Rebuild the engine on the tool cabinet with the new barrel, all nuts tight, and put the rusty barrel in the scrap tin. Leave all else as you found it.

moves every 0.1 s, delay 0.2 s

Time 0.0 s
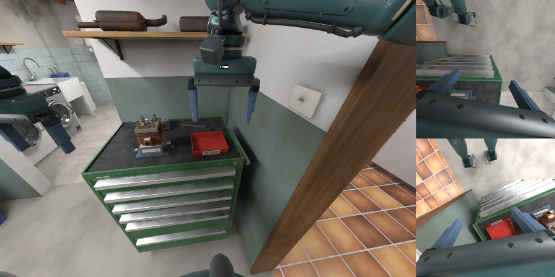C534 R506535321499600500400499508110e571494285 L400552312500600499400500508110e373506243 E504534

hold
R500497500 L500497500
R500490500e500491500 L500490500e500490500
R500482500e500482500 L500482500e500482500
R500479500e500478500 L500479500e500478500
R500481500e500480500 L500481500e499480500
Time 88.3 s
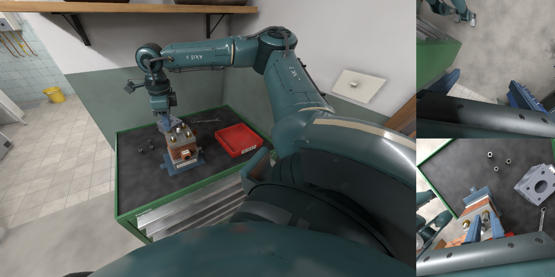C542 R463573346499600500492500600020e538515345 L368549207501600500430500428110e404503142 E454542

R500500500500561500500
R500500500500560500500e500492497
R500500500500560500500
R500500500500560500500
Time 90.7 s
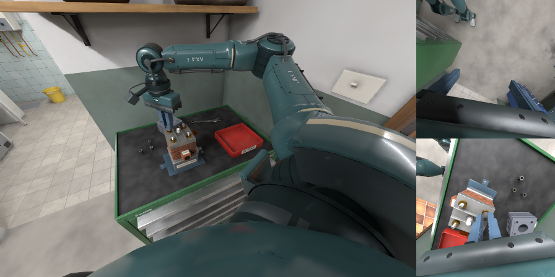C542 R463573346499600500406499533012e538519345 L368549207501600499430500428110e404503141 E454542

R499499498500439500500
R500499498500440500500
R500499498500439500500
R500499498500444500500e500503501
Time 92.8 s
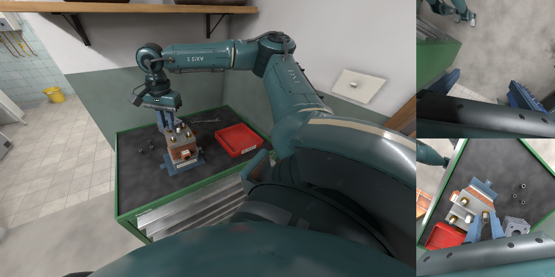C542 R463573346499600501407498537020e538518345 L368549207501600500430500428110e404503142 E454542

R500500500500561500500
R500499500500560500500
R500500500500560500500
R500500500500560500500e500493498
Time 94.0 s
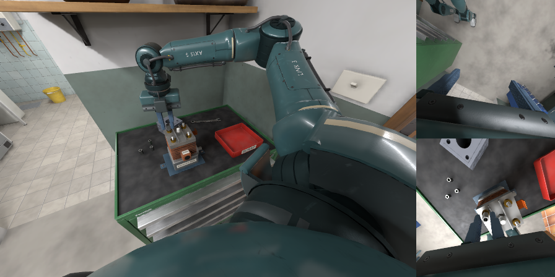C542 R463573346499600500600501508020e538511343 L368549207501600500430500428110e404503142 E454542

R500500500500466500500
R500500500500444500500
R500500500500440500500e501506502
R500500500500440500494
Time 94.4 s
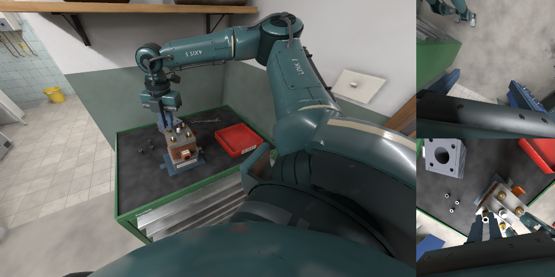C542 R463573346499600500599501490014e538510343 L368549207501600499430500428110e404503142 E454542

R500500500500439500500
R499500500500439500500
R499500500500440500500e499503501
R499500500500440500500
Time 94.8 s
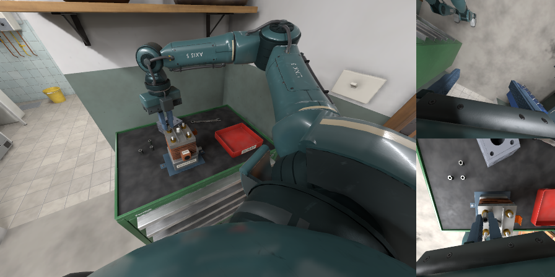C542 R463573346499600500570501571014e538513344 L368549207501600500430500428110e404503142 E454542

R499500500501440500500
R499500499501440500500
R499500499500439500500e500503501
R499500499500439500500
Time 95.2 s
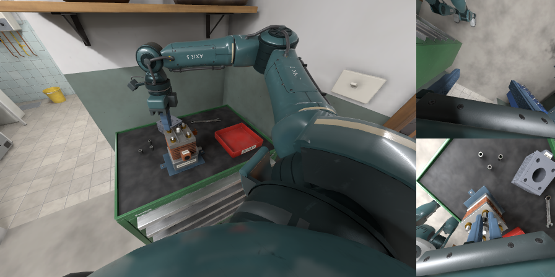C542 R463573346499600500489500599014e538515345 L368549207501600500430500428110e404503142 E454542

R499500499500440500500
R499499499500440500500
R499499499500439500500e500503501
R499499498500439500500
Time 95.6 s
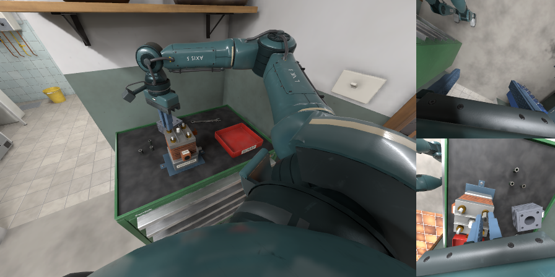C542 R463573346499600500416499554014e538518345 L368549207501600499430500428110e404503141 E454542

R499499498500440500500
R499499498500440500500
R500499498500439500500e500501500
R500499499500440500500
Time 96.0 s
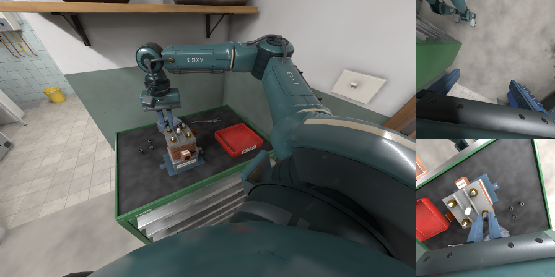C542 R463573346499600500405499468014e538520346 L368549207501600499430500428110e404503141 E454542

R500499499500444500500
R500500499500464500500
hold
hold
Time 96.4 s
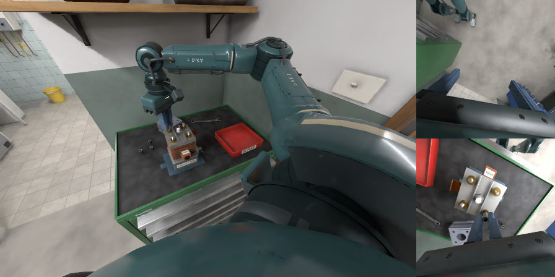C542 R463572346499600500464500407014e538521346 L368549207501600500430500428110e404503141 E454542

hold
R500500499500525500510
R500500499500550500506e501495499
R500499500500559500500
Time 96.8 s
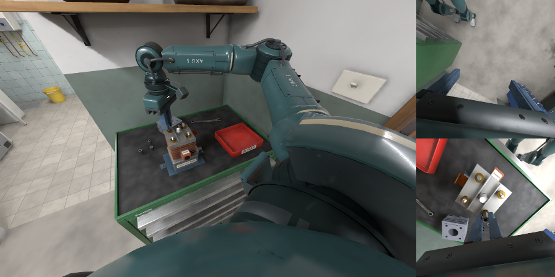C542 R463572346499600500475500403014e538522346 L368549207501600499430500428110e404503142 E454542

R500499500500560500500
R500501500500561500500e501496499
R500501500500561500500
R500499500500560500500
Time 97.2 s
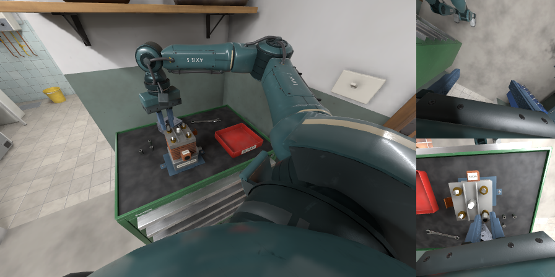C542 R463572346499600500413499450020e538520346 L368549207501600499430500428110e404503142 E454542

R500500500500560500500e501493498
R500500501500560500500
R500499500500560501500
R500500500500561500500
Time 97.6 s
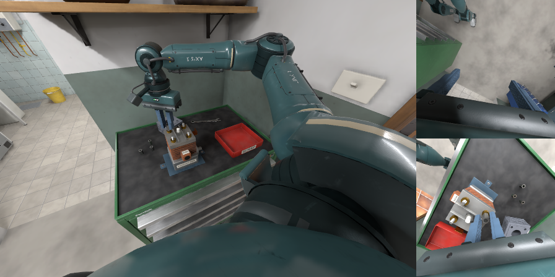C542 R463573346499600500407499537020e538518345 L368549207501600500430500428110e404503142 E454542

R501500500500561500500e500493498
R500500500500560500500
R500500500500560500500
R500500500500561500500
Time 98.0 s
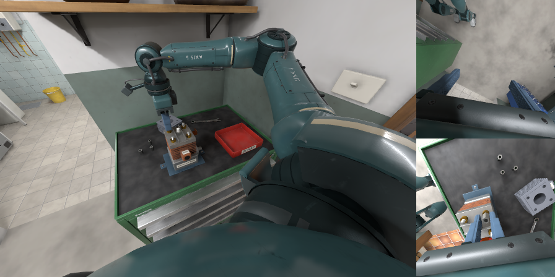C542 R463572346499600500471499596020e538516345 L368549207501600500430500428110e404503142 E454542

R500500500500561500500e500493498
R500500500500560500500
R500500500500560501500
R500500500500560500500e500492497
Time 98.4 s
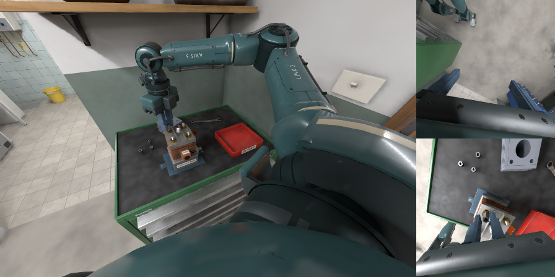C542 R463573346499600500557500582020e538513344 L368549207501600499430500428110e404503142 E454542

R500500500500561500500
R499499500500561500500
R500500500500560500500
R501500501500560500500e499492497
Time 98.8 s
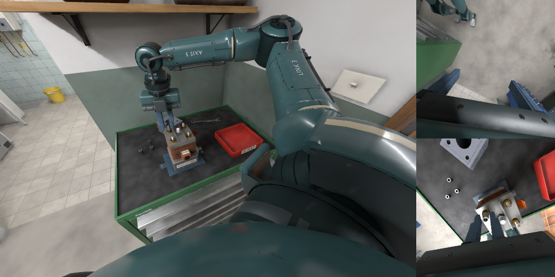C542 R463572346499600501600501508020e538510343 L368549207501600499430500428110e404503142 E454542

R500500500500552500489
R500500500500511500500
R500500500500466500500
R500500500500444500500e501506502
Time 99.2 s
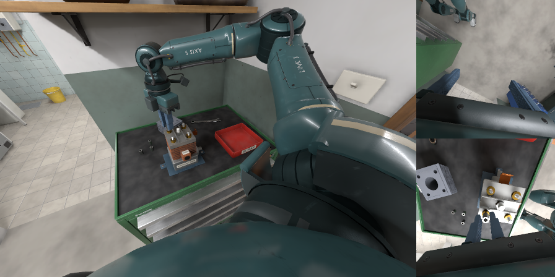C542 R463572346499600501571501430015e537508342 L368549207501600499430500428110e404503142 E454542

R500500500500440500494
R500500500500439500500
R500500500500439500500
R500500500500440500500e500505502
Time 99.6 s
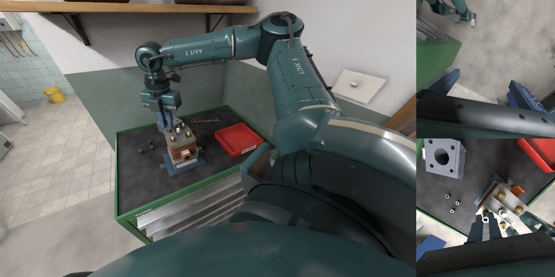C542 R463572346499600500599501489014e538510343 L368549207501600500430500428110e404503142 E454542

R500500500500440500500
R500500500500440500500
R499500500500440500500e500506502
R499500499501440500500
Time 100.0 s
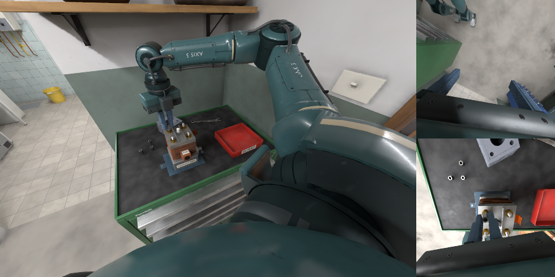C542 R463572346499600500571501571014e538513344 L368549207501600500430500428110e404503142 E454542

R499500499501439500500
R499500499500439500500e500503501
R499500499500440500500
R499500499500440500500
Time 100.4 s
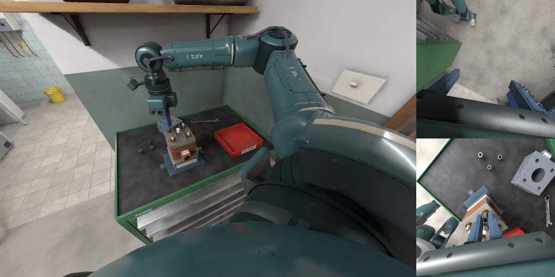C542 R463572346499600500489499599014e538516345 L368549207501600499430500428110e404503141 E454542

R499500499500439500500
R499500499500439500500e500504501
R499500499500440500500
R499500499500440500500
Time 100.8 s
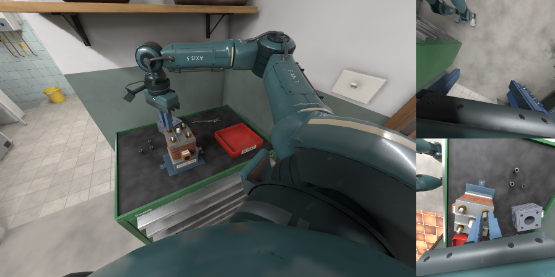C542 R463572346499600500410499544014e538518345 L368549207501600499430500428110e404503141 E454542

R499499499500440500500e500501500
R500498499500440500500
R500498499500439500500
R500499499500439500500
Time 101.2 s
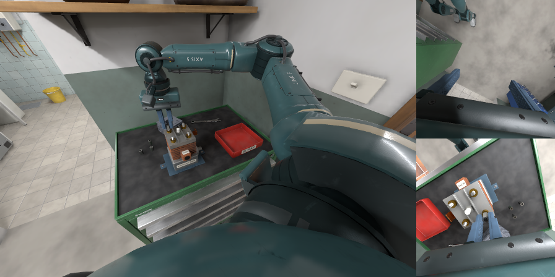C542 R463572346499600500405499468014e538519346 L368549207501600499430500428110e404503141 E454542

R499499500500444500500e500503501
R500499500500465500500
R500499500500487500500
hold
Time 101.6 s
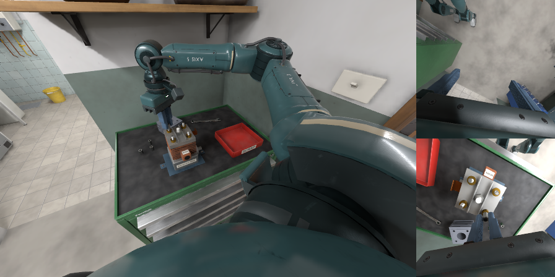C542 R463571346499600500464500407014e538521346 L368549207501600499430500428110e404503142 E454542

hold
R499488500
R497478500500502500500
R490478503500510500500
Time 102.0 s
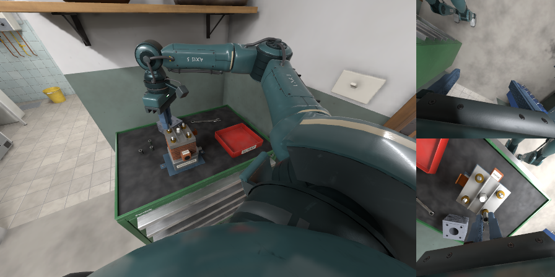C542 R463571346499600500475500403014e538521346 L368549207501600499430500428110e404503142 E454542

R482488507500519500500
R475501509500526500500
R471515510500531500500e472499498
R468528512500534500500
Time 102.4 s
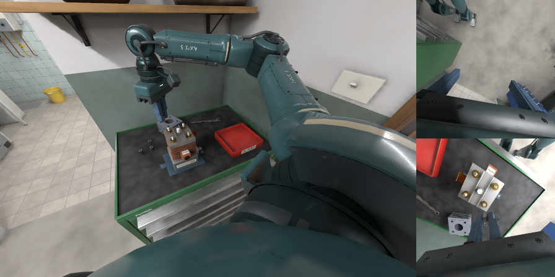C542 R459564347499600500462500408014e533518345 L368549207501600500430500428110e404503142 E454542

R466537513500536500500
R464542513501538500500
R463543513501538501500
R464543513501538501500
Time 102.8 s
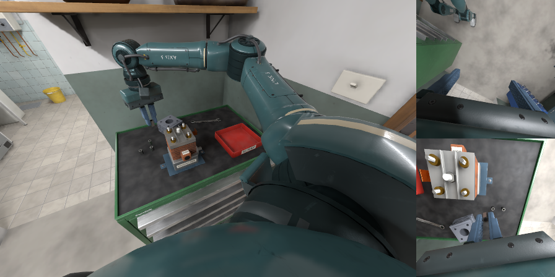C542 R445574352500600499422499437014e520520345 L368549207501600499430500428110e404503142 E454542

R465543513500538501500
R465542513500536501500
R468539511501533501500
R479534507501523500500
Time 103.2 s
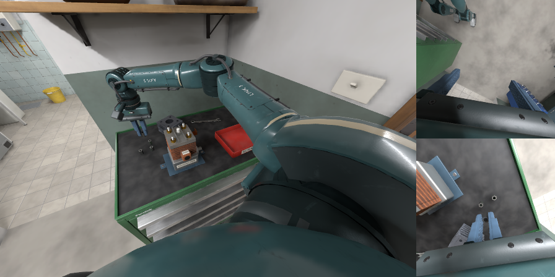C542 R430592358500600500401500489014e502530340 L368549207501600499430500428110e404503142 E454542

R490529504501511500500
R496521503
R499513501500501501500
R500506500
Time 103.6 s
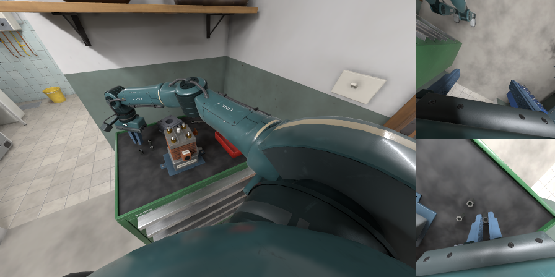C542 R421607361500600500403500524014e489540333 L368549207501600500430500428110e404503142 E454542

R500502500500500500500
hold
hold
R500501500500500500510
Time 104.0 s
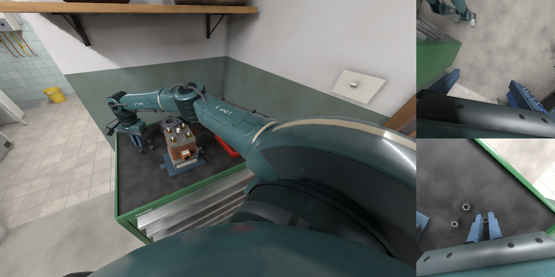C542 R420611362499600500403499525014e488542332 L368549207501600500430500428110e404503142 E454542

R500501500500500500508
R500500500
hold
hold
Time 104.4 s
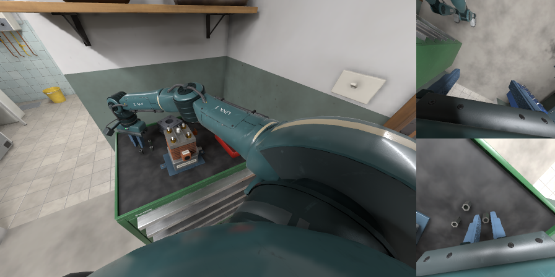C542 R420611362499600500403499525022e488542332 L368549207501600499430500428110e404503142 E454542

hold
R500487500
R502474500500501500500
R507465498500503500500
R513461495500506500540e521470512
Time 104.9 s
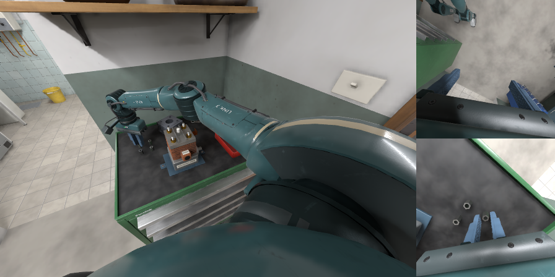C542 R420607361499600500403499525022e489541332 L368549207501600499430500428110e404503141 E454542

R520456493500509500540e529466514
R525453491500512500540e533469514
R527451491499513500540
R527453491499513500540
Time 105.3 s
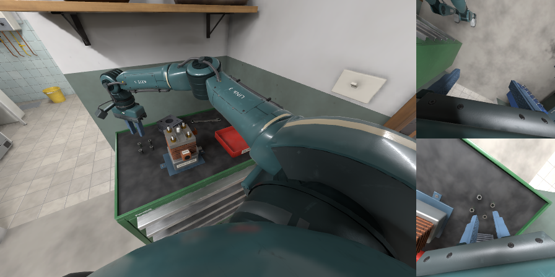C542 R427589359499600501406498535037e497529338 L368549207501600500430500428110e404503142 E454542

R527457491500513499540
R528464490500514499540
R532477488499516500540
R538490487499518500533
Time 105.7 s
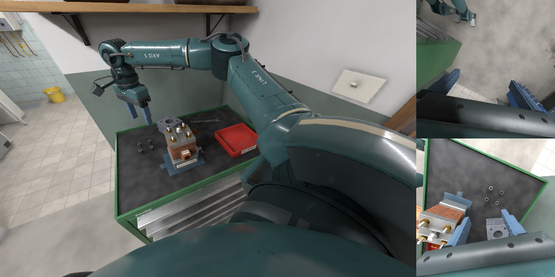C542 R438570355499600501415498553073e511517341 L368549207501600500430500428110e404503142 E454542

R545497485499521500500
R549499483500523499500e550497503
R548501483500523499500e547498500
R542503485499520500500e541502498
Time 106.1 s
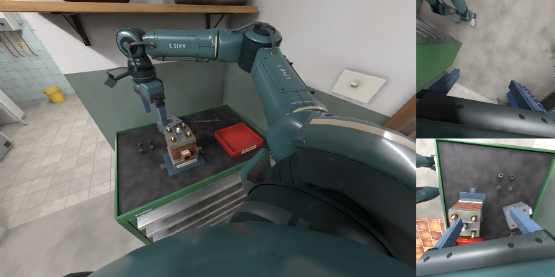C542 R456565349498600501434498575109e528514344 L368549207501600500430500428110e404503141 E454542

R529511490499514500500
R517519494499509499500
R507525497
R502528499
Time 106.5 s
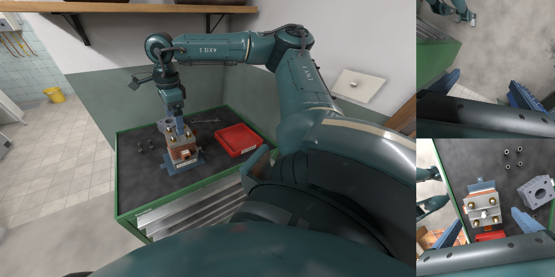C542 R471568343498600501455499589110e546515344 L368549207501600500430500428110e404503142 E454542

R500525500
R500520501
R500511501
R500504500
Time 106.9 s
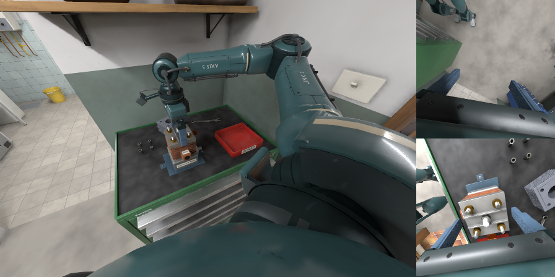C542 R472580343499600500457499590110e547520345 L368549207501600500430500428110e404503142 E454542

hold
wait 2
R500500500500500500460
R500500500500500500460
R500500500500500500460
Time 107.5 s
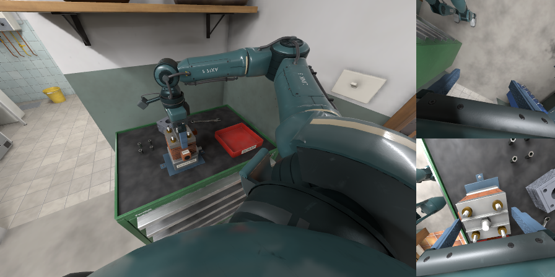C542 R472581343499600500456500590110e547520345 L368549207501600500430500428110e404503142 E454542

R500500500500500500460
R500500500500500500460
R500500500500500500490
R500500500500500500490
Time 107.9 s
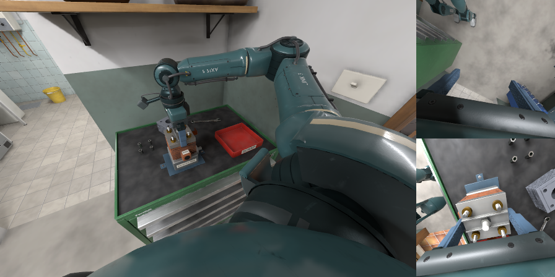C542 R472581343499600500456500590091e547520345 L368549207501600500430500428110e404503142 E454542

R500500500500500500490
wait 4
R500489500
R500478500
R499470500
R498469499e499487497
R493473495e493485497
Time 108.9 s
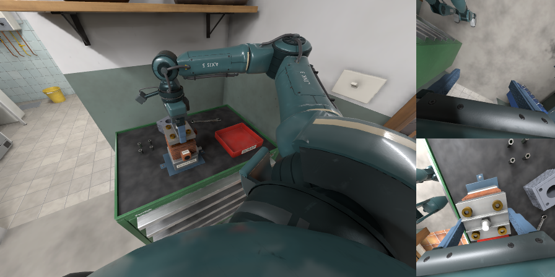C542 R472575343499600500457500590091e547519344 L368549207501600499430500428110e404503141 E454542

R486480492
R480489489
R476495487
R474498486
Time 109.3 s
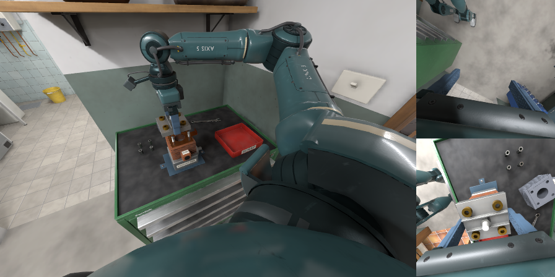C542 R468566341499600500456500590091e544514343 L368549207501600499430500428110e404503142 E454542

R474499486
R475502487
R476505487
R479510488
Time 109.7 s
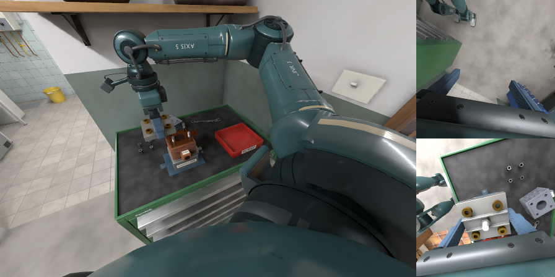C542 R457565335499600500456500590091e533511343 L368549207501600499430500428110e404503142 E454542

R482516490
R486521492e484504499
R488524494e486505499
R489524495
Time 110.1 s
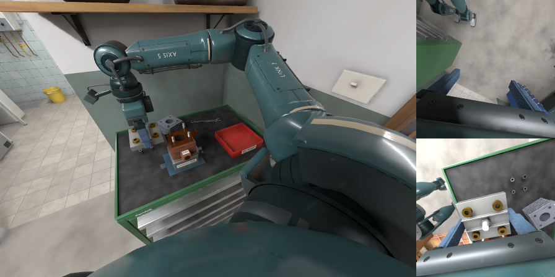C542 R448571330499600500457500590091e523512343 L368549207501600499430500428110e404503142 E454542

R490525494
R490524494
R490525494
R490525495
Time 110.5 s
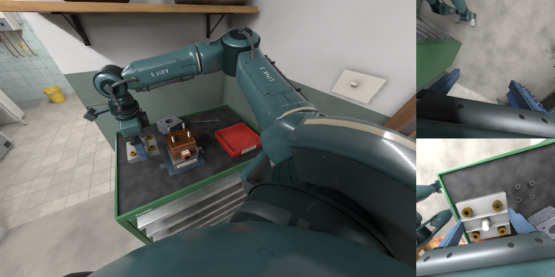C542 R444583328499600500457500590091e517515342 L368549207501600499430500428110e404503141 E454542

R490524494
R490524495
R490524494
R490524494
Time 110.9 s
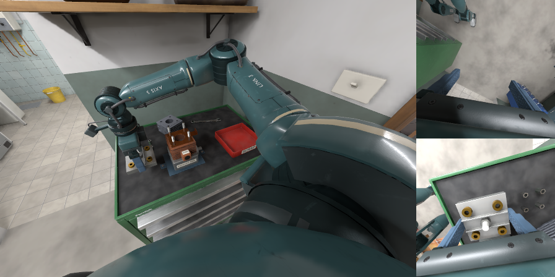C542 R439594325499600500457500590091e511521342 L368549207501600499430500428110e404503141 E454542

R490524494
R493524496e489510497
R496523498e493509498
R498517499e496507499
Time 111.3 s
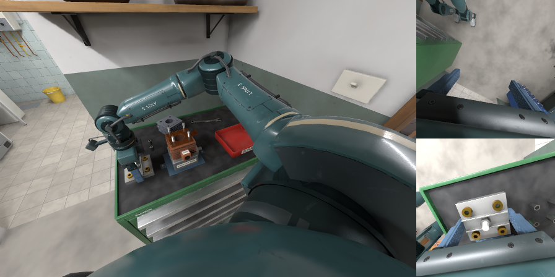C542 R435605323499600500457500590091e505526341 L368549207501600499430500428110e404503142 E454542

R500510500
R500503500
hold
hold
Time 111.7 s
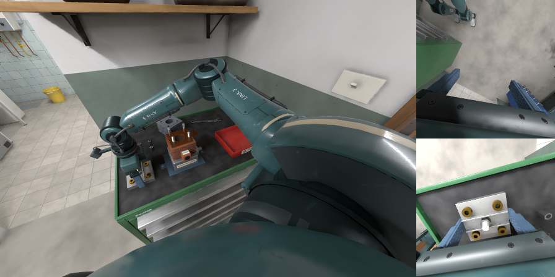C542 R434612323499600500457500590091e502530340 L368549207501600499430500428110e404503141 E454542

hold
R501500500500500500519
hold
hold
hold
